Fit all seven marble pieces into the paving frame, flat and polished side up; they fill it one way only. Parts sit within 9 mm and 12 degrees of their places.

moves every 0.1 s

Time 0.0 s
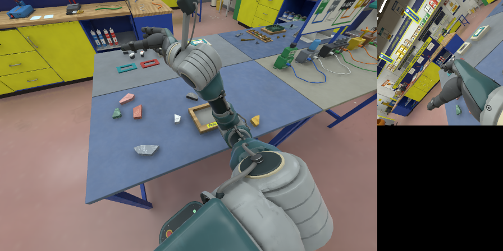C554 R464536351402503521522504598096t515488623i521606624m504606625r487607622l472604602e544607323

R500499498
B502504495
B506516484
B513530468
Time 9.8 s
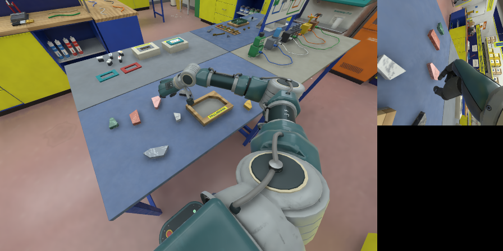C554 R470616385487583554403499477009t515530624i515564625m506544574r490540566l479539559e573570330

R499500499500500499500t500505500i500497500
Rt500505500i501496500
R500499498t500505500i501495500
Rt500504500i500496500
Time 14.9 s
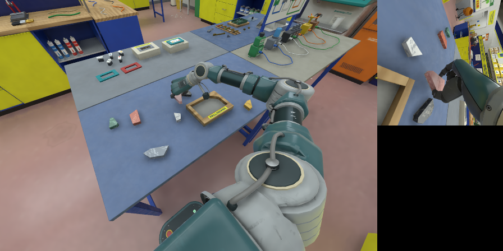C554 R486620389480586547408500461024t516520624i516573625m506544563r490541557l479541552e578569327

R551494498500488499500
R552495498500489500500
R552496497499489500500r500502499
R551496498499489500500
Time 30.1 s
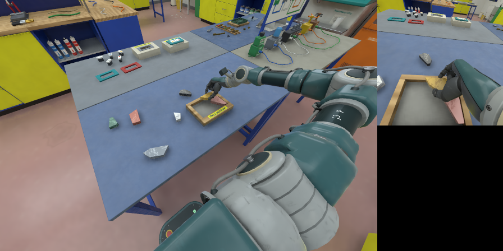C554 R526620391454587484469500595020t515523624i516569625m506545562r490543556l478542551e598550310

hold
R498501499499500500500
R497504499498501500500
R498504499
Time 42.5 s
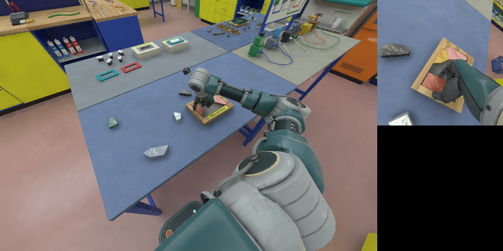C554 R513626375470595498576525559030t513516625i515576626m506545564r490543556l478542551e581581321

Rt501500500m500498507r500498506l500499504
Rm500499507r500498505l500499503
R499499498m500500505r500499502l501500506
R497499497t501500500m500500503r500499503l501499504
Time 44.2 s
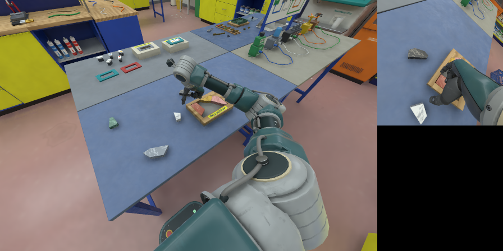C554 R497615379478597494566519572050t515502625i515592626m506543574r490540566l479539560e564585330

R447486513502485493500
R448490511502486493500
R447491509502486494500
R446493507502486494500
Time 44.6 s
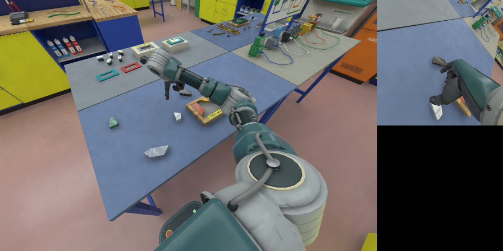C554 R476610385490599493551512585050t515502625i515592626m506543574r490540566l479539560e542584336

R445495505502485494500
R445496502502485494500
R445497499502486494500e453488500
R445499495502486494500e453487497
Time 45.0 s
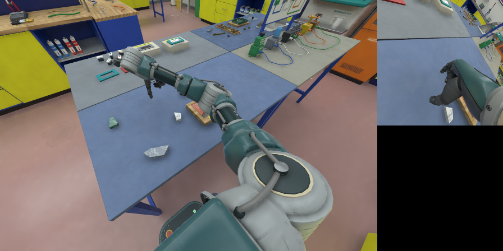C554 R453609387501600493532506595050t515502625i515592626m506543574r490540566l479539560e521579338

R445500492502486494500e453487494
R446501488501485494500e453490490
R447502483501485494500e454491487
R449505478502485494500
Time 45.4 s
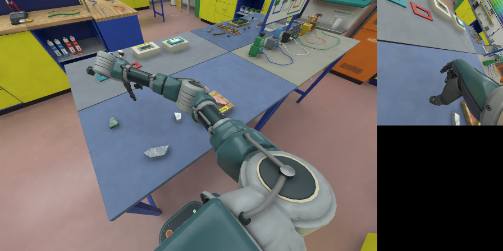C554 R430609382512599496511503599050t515502625i515592626m506543574r490540566l479539560e501574334

R452506474502486494500
R455507469502486494500
R458508464502485494500
R464511459502485494500
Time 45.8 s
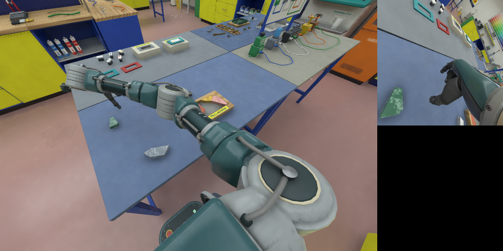C554 R411612370522598502490500599050t515502625i515592626m506543574r490540566l479539560e485573326

R469514457501486494500
R477515462501486494500
R485515469501486494500e491505491
R493513479501488495500
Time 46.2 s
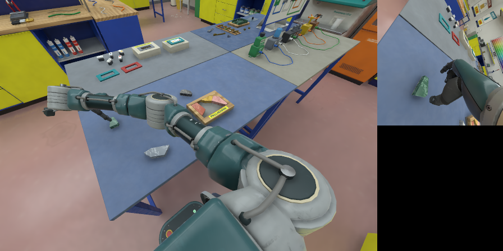C553 R402619355530595510469500595050t515502625i515592626m506543574r490540566l479539560e479576320

R497510488501491496500
R499506494
R500502497
hold
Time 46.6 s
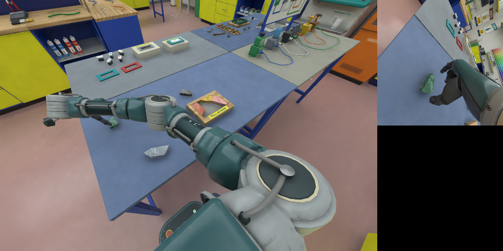C554 R401622352532594513462500592050t515502625i515592626m506543574r490540566l479539560e479577320

hold
hold
hold
R500507499
R499514499t500502500i500499500
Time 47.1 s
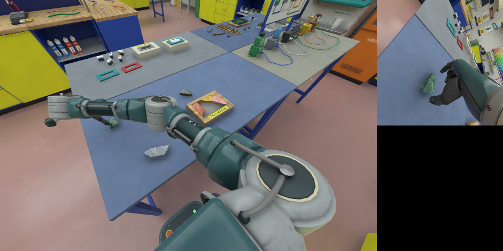C554 R401624352532594513462501593050t515502625i515592626m506543574r490540566l479539560e479578320

R499518499e497503496
R500515499t500507500i500494500m500500499r500501498l500500498e499499499
R501511499t500503500i500497500m500500501r500501500l501500500e499499500
R501508499t500504500i500497500
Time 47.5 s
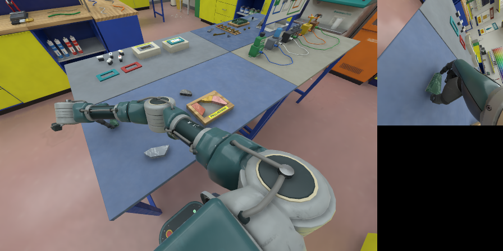C554 R400630353532594513462500593043t515507625i515588626m506543574r490541565l479539559e478578319

Rt500503500i500497500r500500501l500500501
R500501498
Rt500503500i500497500
Rt500503500i500496500
Rt500499500
Rt501503500m500500499
Rt501510500i501492500m500500497r500500497l500500498
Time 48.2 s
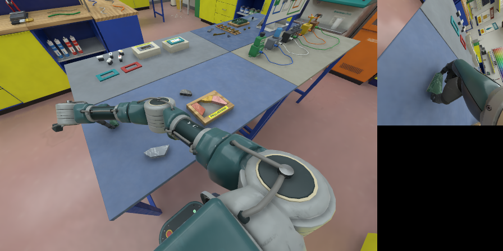C554 R400630352532594513462500593040t515509625i515584626m506543575r490541566l478539560e478579319

Rt501515499i501488499l501500497
R501498499i501488499m500500497r500500497
R504494499500498500500t501515498i501486498m500500497r500500497l501501497
R510488500500496500500i501485498m500500497r500500497
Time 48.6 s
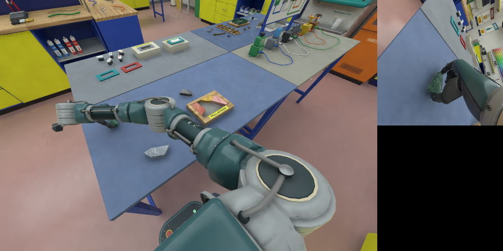C554 R401630352532594513461501592037t515512625i515583625m506543571r490540562l479539556e480579320

R519486501500491500500i501485499m500500497r500500497l500500498
R528486502500486500500m500500497r500500497l500500498
R538488502500483500500
R544489502500482500500t500514499m500500497r500501497l500501498
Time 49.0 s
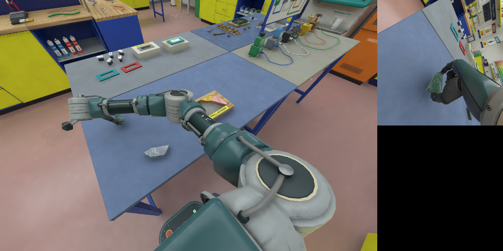C554 R412624354529594519445500583037t516512624i515583625m506543567r490540559l479540554e496579330

R546490503499481500500e561497524
R546491503499481500500e563492520
R547493503499481499500m500501498r499501499l500501499
R547494503500481499500
